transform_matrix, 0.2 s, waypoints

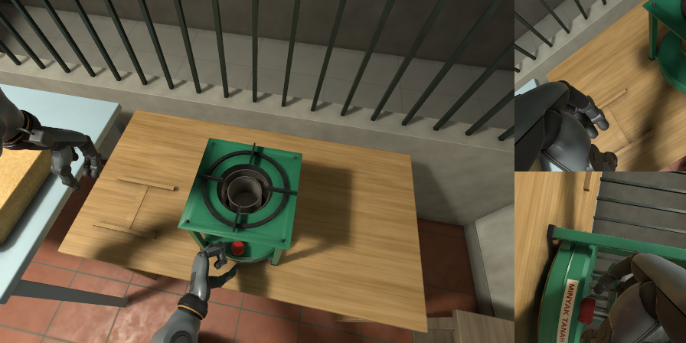R 506 -104 815, 65 -59 -47, 73 66 17, 30, tips 17 17 124, 27 82 125, 6 44 72, -13 40 64. L 539 209 1029, -42 -10 -90, -90 -8 42, 29, tips 17 -24 124, 26 -69 125, 6 -69 125, -13 -40 66. Base. Camera 386 -203 1520, 47 12 -87, 27 -96 1
right matrix: -0.208 0.727 0.655 0.506 0.454 0.665 -0.594 -0.104 -0.867 0.173 -0.468 0.815; gripper: 0.030; thumb: 0.017 0.017 0.124; index: 0.027 0.082 0.125; middle: 0.006 0.044 0.072; ring: -0.013 0.040 0.064
left matrix: 0.115 -0.902 -0.417 0.539 -0.992 -0.081 -0.097 0.209 0.054 0.424 -0.904 1.029; gripper: 0.029; thumb: 0.017 -0.024 0.124; index: 0.026 -0.069 0.125; middle: 0.006 -0.069 0.125; ring: -0.013 -0.040 0.066
base: 0.000 0.000 0.000

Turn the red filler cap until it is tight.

right matrix: -0.240 0.693 0.680 0.483 0.436 0.703 -0.562 -0.108 -0.868 0.161 -0.470 0.824; gripper: 0.036; thumb: 0.017 0.013 0.124; index: 0.027 0.083 0.125; middle: 0.006 0.044 0.075; ring: -0.013 0.040 0.066
left matrix: 0.115 -0.902 -0.416 0.539 -0.992 -0.082 -0.097 0.209 0.053 0.424 -0.904 1.029; middle: 0.006 -0.070 0.125
